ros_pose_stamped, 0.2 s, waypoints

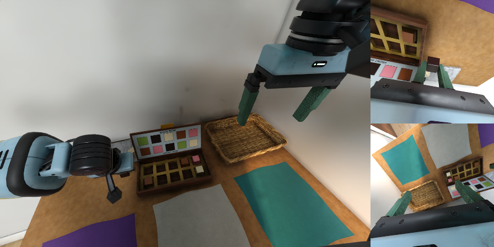R 384 -197 358, 0 0 -100, 0 100 0, 110. L 452 181 89, 34 5 -94, -13 99 1, 28. Base. Head -6 43. Camera 200 -8 526, 73 -7 -68, -10 -99 0
right_pose: {position: {x: 0.3840, y: -0.1970, z: 0.3581}, orientation: {x: 0.000, y: 1.000, z: 0.000, w: 0.000}}
right_gripper: {position: 0.1100}
left_pose: {position: {x: 0.4523, y: 0.1814, z: 0.0895}, orientation: {x: -0.062, y: 0.982, z: 0.016, w: 0.176}}
left_gripper: {position: 0.0277}
base: {forward: 0.0000, left: 0.0000, turn_left: 0.000}
head: {pan: -0.101, tilt: 0.749}

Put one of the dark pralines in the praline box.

right_pose: {position: {x: 0.3844, y: -0.1977, z: 0.3575}, orientation: {x: 0.000, y: 1.000, z: 0.000, w: 0.000}}
left_pose: {position: {x: 0.4624, y: 0.1407, z: 0.0886}, orientation: {x: -0.066, y: 0.982, z: 0.016, w: 0.178}}
left_gripper: {position: 0.0259}
base: {forward: 0.0002, left: -0.0001, turn_left: 0.000}
head: {pan: -0.103, tilt: 0.748}
